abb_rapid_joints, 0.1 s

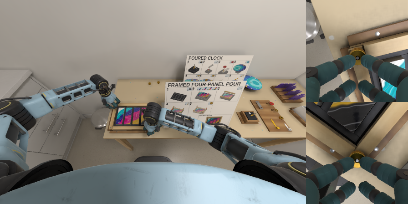R joints 31 16 -69 108 35 -103 127, 314 4 45, 0 0 -100, 61 -79 0, 6, tips 18 -11 129, 19 11 129, -19 10 128, -19 -10 128. L joints 62 52 -85 90 -107 73 -66, 478 271 45, -1 -1 -100, -26 -96 1, 6, tips 19 12 129, 19 -10 128, -19 -9 127, -19 10 127. Torso joints 761. Base. Head 0 57. Camera 122 2 648, 54 0 -84, 0 -100 0
T_ROB_R: MoveAbsJ [30.6,15.5,-69.4,108.0,34.6,-102.7,126.9], vmax, fine, tool0;
T_ROB_R: g_MoveTo 5.5;
T_ROB_R: Set_thumb [18.2,-10.7,129.0];
T_ROB_R: Set_index [18.6,11.0,128.9];
T_ROB_R: Set_middle [-18.6,9.7,128.2];
T_ROB_R: Set_ring [-18.6,-9.8,128.0];
T_ROB_L: MoveAbsJ [62.1,52.3,-84.9,90.2,-106.9,73.2,-65.6], vmax, fine, tool0;
T_ROB_L: g_MoveTo 5.7;
T_ROB_L: Set_thumb [19.0,12.2,128.5];
T_ROB_L: Set_index [18.6,-9.7,128.1];
T_ROB_L: Set_middle [-18.6,-9.0,127.3];
T_ROB_L: Set_ring [-18.6,9.6,127.0];
Set_torso [761.1];
Set_base [0.0,0.0,0.0];
Set_head [0.1,57.3];

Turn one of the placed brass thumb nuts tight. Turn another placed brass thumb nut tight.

T_ROB_R: MoveAbsJ [30.5,15.4,-69.3,107.5,34.7,-102.6,126.9], vmax, fine, tool0;
T_ROB_R: g_MoveTo 35.5;
T_ROB_R: Set_thumb [18.7,-26.4,131.4];
T_ROB_R: Set_index [18.6,26.9,131.5];
T_ROB_R: Set_middle [-18.6,26.3,131.5];
T_ROB_R: Set_ring [-18.6,-26.2,131.3];
T_ROB_L: MoveAbsJ [62.0,52.0,-84.9,89.9,-106.9,73.1,-65.8], vmax, fine, tool0;
T_ROB_L: g_MoveTo 35.2;
T_ROB_L: Set_thumb [19.0,24.4,131.3];
T_ROB_L: Set_index [18.6,-27.1,131.2];
T_ROB_L: Set_middle [-18.6,-26.9,131.5];
T_ROB_L: Set_ring [-18.6,26.6,131.2];
Set_base [-0.1,0.1,0.0];
Set_head [0.2,57.3];
